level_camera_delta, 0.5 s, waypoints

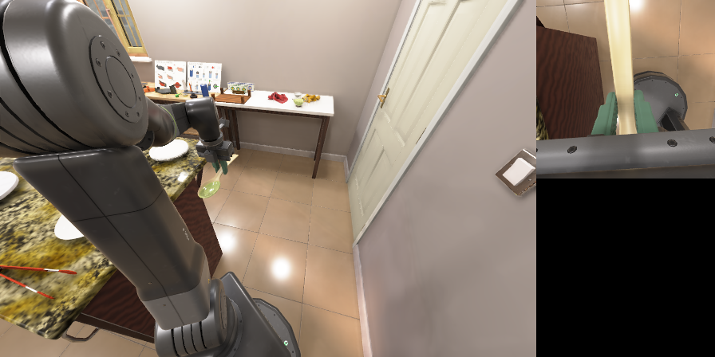R -171 417 509, 2 99 10, 97 0 -23, 19. Base. Head -42 42. Camera 643, 0 67 74, 100 0 0

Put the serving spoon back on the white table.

R500500500500500500482 B594374500
